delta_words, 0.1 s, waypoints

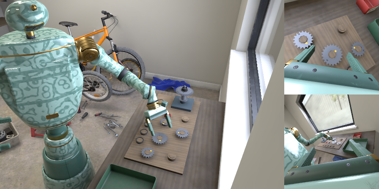R -483 568 603, 93 7 36, 34 19 -92, 110. L 103 833 908, 33 82 -48, -84 1 -55, 104. Base. Camera 919, 0 56 83, 100 0 0

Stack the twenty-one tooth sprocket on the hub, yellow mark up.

R down 1 L left 4 down 17 near 6 cw 3 B500500500
